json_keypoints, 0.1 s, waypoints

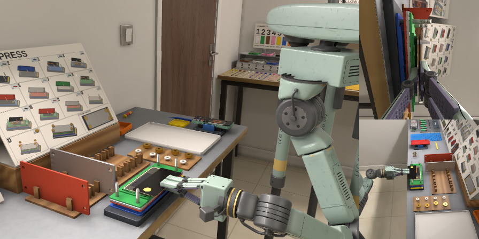R 633 -42 902, 48 -88 0, 0 0 100, 1. Base. Camera 1034 572 1306, -54 -78 -31, -83 56 3
{"arm": {"points": [574.8, 62.7, 902.0, 632.9, -42.3, 891.1, 632.8, -42.3, 912.3]}, "base": [0.0, 0.0, 0.000]}

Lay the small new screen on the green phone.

{"arm": {"points": [574.9, 62.5, 902.8, 632.7, -42.6, 884.6, 632.5, -42.9, 919.9]}, "base": [-0.1, 0.1, 0.001]}
